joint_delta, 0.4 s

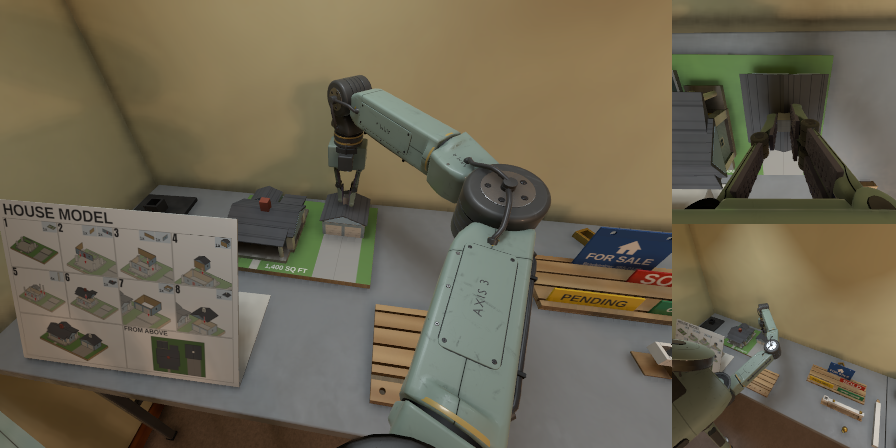R joints 10 103 -89 70 -78 95 44, 788 264 876, 0 0 -100, 27 -96 0, 15. Torso joints 580. Base. Camera 232 35 1317, 67 31 -67, 42 -91 0

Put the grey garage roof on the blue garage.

R501496498503498496502485
